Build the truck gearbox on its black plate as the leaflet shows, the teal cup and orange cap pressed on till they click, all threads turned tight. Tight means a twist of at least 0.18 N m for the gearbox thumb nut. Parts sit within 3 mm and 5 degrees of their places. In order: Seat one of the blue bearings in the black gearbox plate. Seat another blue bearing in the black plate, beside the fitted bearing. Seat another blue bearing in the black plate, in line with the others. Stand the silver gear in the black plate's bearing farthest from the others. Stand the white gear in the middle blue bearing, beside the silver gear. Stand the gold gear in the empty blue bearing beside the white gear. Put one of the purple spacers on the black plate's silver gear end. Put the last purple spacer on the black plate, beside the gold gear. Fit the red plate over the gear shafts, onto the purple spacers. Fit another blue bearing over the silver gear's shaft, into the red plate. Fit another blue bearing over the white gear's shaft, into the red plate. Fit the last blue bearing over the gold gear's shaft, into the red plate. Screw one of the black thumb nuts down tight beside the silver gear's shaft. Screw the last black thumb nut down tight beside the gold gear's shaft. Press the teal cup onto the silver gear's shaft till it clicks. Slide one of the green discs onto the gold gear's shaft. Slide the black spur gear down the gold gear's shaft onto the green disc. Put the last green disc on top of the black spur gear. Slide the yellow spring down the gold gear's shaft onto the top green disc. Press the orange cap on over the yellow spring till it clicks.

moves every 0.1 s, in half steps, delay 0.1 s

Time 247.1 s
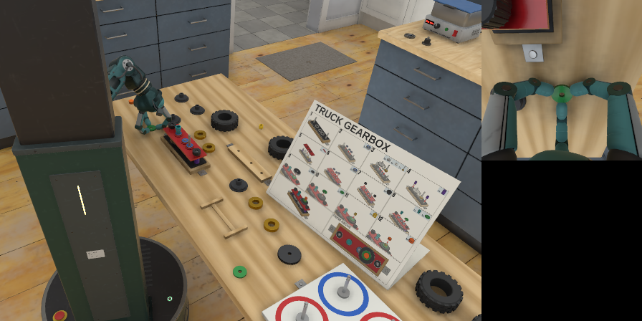C539 R434714545500600500400500495029t500477637i520512637m481511637e392671484

hold
R500494500t500503499i496497498m504497498
R500484500
R502468498
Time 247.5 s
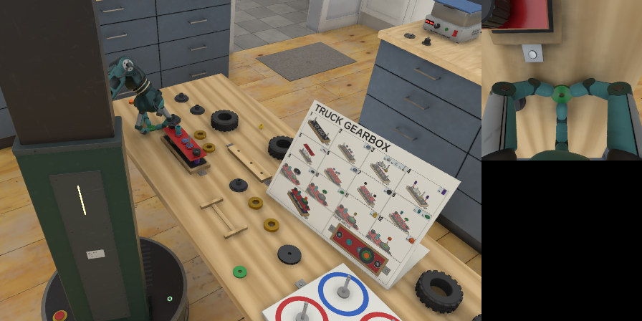C539 R434714545500600500400500495028t500477635i519511635m481511635e392671484

R503456495500502500500i496497498m504497498
R511448490500506500500t500503498
R519446481500508500500
R531442466500514500500i496497498
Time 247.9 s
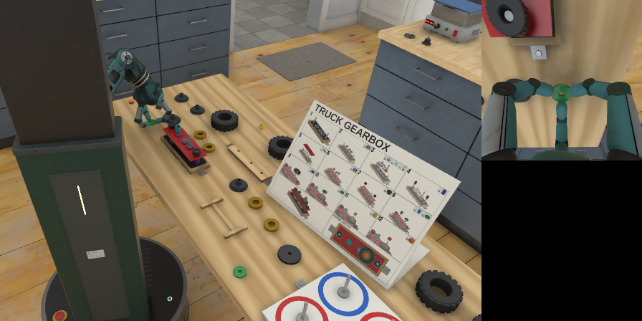C539 R436704543500600500400500498027t500477636i519511636m482511636e393671487

R543434454498520500500
R554434444498524500500
R560442435498528500500
R564452433500532500500
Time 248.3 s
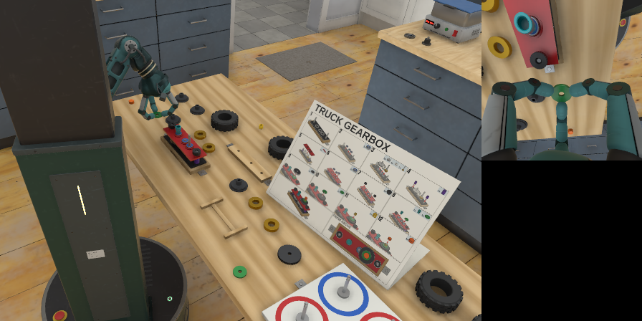C539 R445691533500600501401500512027t500477636i519511636m482511636e395671493

R562460433500534500500
R564468431498530498500
R569472426498522498500
R571474425498516498500
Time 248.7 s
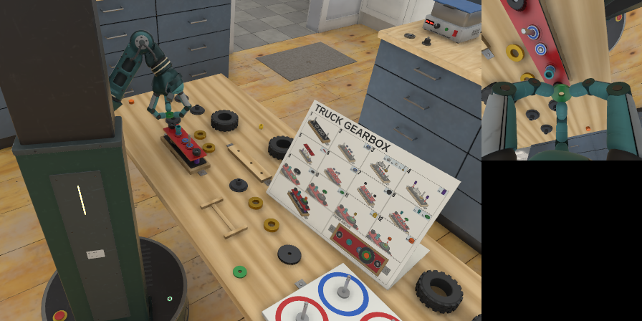C539 R456684521500600501405499531027t500477636i519511636m482511636e400671498

R566478430498514500500
R552486445498512500500
R533492464
R517496481498504498500
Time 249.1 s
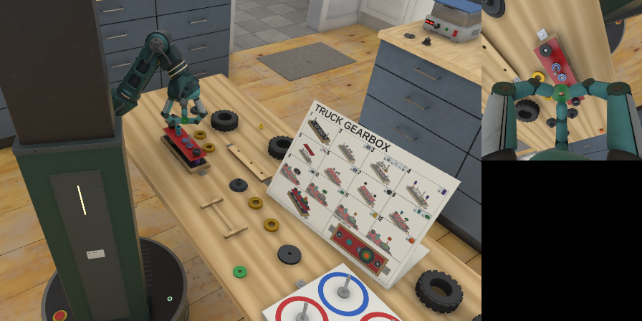C539 R469680507499600501409499541027t500477636i519511636m482511636e411670500

R509498492
hold
R502500500i496496498m504496498
Ri496496498m504496498
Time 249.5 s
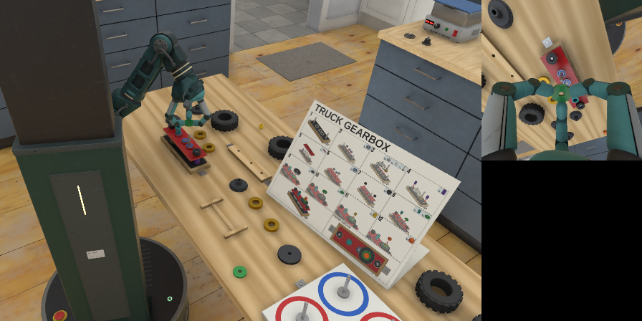C539 R472679504500600500410500543027t500477636i519511636m482511636e412670500

Ri496496498m504496498
Ri496496497m504496497
Ri496496497m504496497
Ri496496497m504496497
R498500502i496496497m504496497
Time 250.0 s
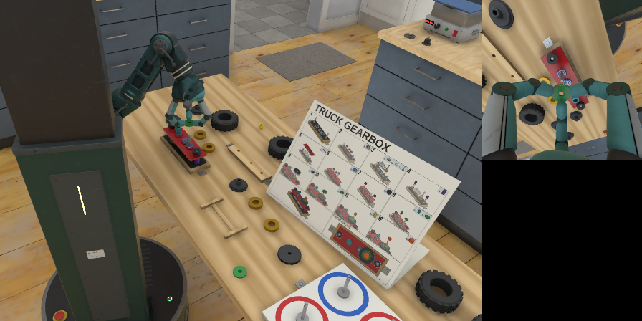C539 R472679504500600500410500543027t500477636i519511636m482511636e412670500

Ri496496497m504496497
Ri497496497m504496497
Ri497496497m503496497
Ri497496497m503496497
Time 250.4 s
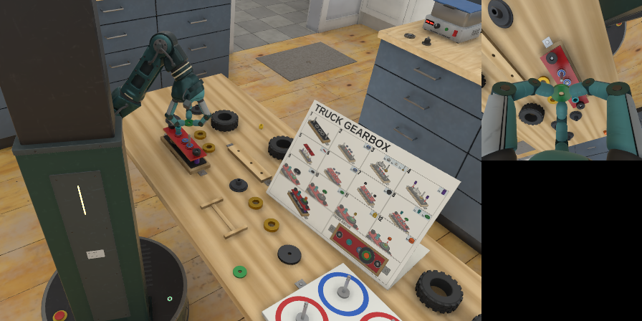C539 R471679505500600500410500543027t500477636i519511636m482511636e412670500

Ri497496497m503496497
R500506500i497496498m503496498
R500516500i497496498m503496498
R500528500i497496498m503496498
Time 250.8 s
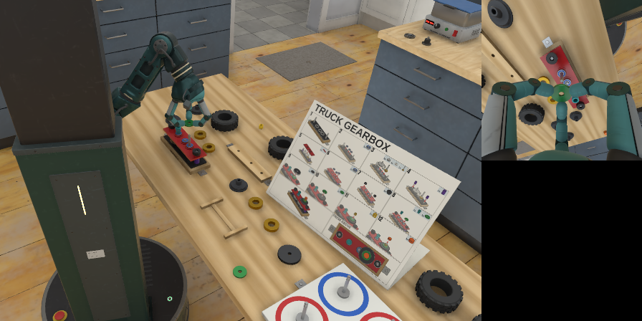C539 R472681505500600500410500543027t500477636i519511636m482511636e411670500

R498536498i497496498m503496498
R498532498i497496498m503496498
R500524500i497496498m503496498
R502516500t500504498i497496497m503496497
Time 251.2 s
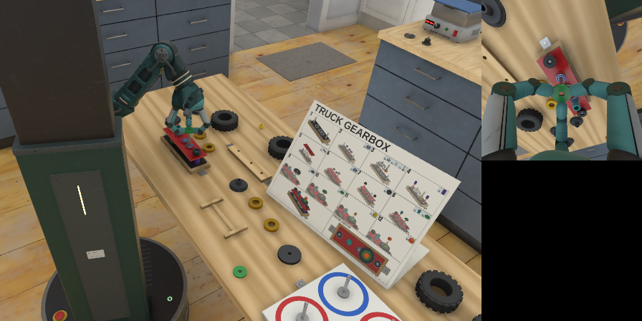C539 R471686505500600500410500543027t500477636i519511636m482511636e407671499

R500514500i497496497m503496497
R500512500i497496497m503496497
R498510500i497496498m503496498
R500506500i497496498m503496498
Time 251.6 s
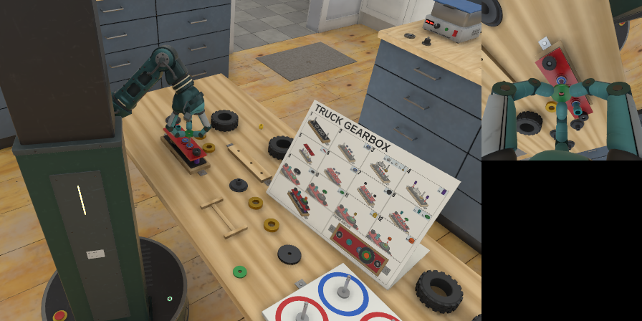C539 R471689505500600500410500543027t500477636i519511636m482511636e405671498

R500506500i497496498m503496498
Ri497496498m503496497
Ri497496498m503496497
Ri497496498m503496497
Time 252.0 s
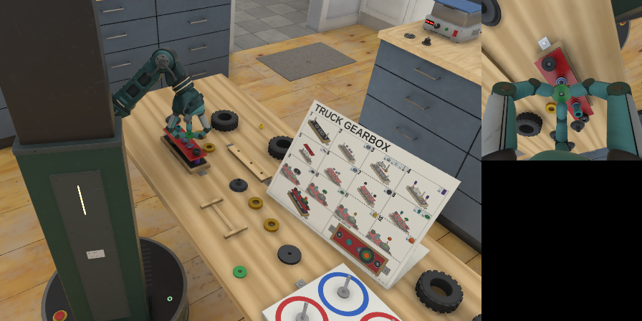C539 R471690505500600500410500543027t500478636i519511636m482511636e404671498

Ri497496498m503496497
R500502500i497496498m503496497
R500512500i497496498m503496498
R500524500i497496498m503496498
